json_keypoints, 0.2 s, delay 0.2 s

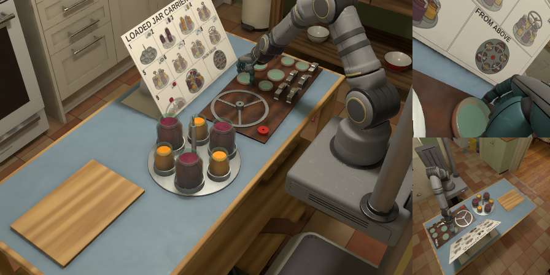R 528 -184 823, 0 0 -100, 92 -39 0, 38, tips 13 5 105, 13 74 106, 5 36 62. Base. Camera -148 986 1816, 42 -59 -69, -81 -59 0
{"arm": {"points": [528.0, -183.9, 942.5, 501.8, -173.1, 822.4, 555.2, -195.5, 822.7], "thumb": [13.0, 4.5, 104.7], "index": [12.7, 73.7, 105.6], "middle": [5.2, 36.4, 62.0]}, "base": [0.0, 0.0, 0.000]}

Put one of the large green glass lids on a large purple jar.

{"arm": {"points": [528.0, -183.7, 950.7, 509.1, -176.0, 830.6, 547.8, -192.2, 830.8], "thumb": [12.9, 16.2, 104.7], "index": [13.5, 61.9, 105.6], "middle": [5.2, 36.4, 56.9]}}
